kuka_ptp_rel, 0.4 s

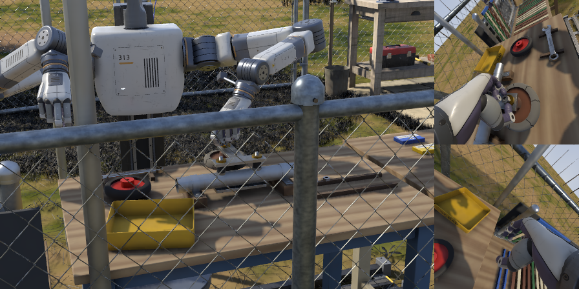R joints 82 44 -57 102 -121 95 -132, 604 -208 222, 0 0 -100, 100 -1 0, 48, tips 15 15 124, 24 78 125, 6 79 125, -10 40 66, -21 39 60. L joints 119 68 -123 122 96 -42 0, 470 212 103, 0 0 -100, -63 77 0, 11, tips 17 -29 106, 17 -65 108, 6 -44 74, -10 -40 65, -21 -39 59. Torso joints 594. Base. Camera 2090 -86 651, -94 16 -31, 17 98 -2

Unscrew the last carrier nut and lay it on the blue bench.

R: PTP_REL {A1 -0.03, A2 0.05, A3 0.01, A4 0.01, A5 0.01, A6 -0.04, A7 -0.02}
R: GRIP(48.6)
L: PTP_REL {A1 -22.32, A2 -5.75, A3 25.71, A4 -15.18, A5 21.40, A6 -23.20, A7 -49.59}
L: GRIP(10.5)
